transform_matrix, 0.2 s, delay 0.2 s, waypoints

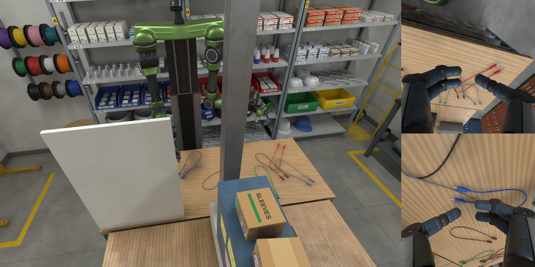R 532 -108 99, -8 17 -98, -95 30 13, 22, tips 0 -20 129, 12 19 130, -12 19 131. L 304 521 152, 23 4 -97, -17 99 0, 21, tips 0 20 129, 12 -19 131, -12 -19 131. Base. Camera 1505 -45 1113, -78 8 -63, 13 99 -3
right matrix: -0.313 -0.947 -0.079 0.532 -0.939 0.296 0.173 -0.108 -0.140 0.128 -0.982 0.099; gripper: 0.022; thumb: 0.000 -0.020 0.129; index: 0.012 0.019 0.130; middle: -0.012 0.019 0.131
left matrix: -0.959 -0.170 0.227 0.304 -0.166 0.985 0.036 0.521 -0.230 -0.003 -0.973 0.152; gripper: 0.021; thumb: 0.000 0.020 0.129; index: 0.012 -0.019 0.131; middle: -0.012 -0.019 0.131
base: 0.000 0.000 0.000

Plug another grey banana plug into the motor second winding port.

right matrix: -0.035 -0.997 -0.073 0.507 -0.990 0.024 0.142 -0.036 -0.140 0.077 -0.987 0.084
left matrix: -0.959 -0.171 0.225 0.304 -0.168 0.985 0.032 0.520 -0.227 -0.007 -0.974 0.152; gripper: 0.022; index: 0.012 -0.019 0.130; middle: -0.012 -0.018 0.131
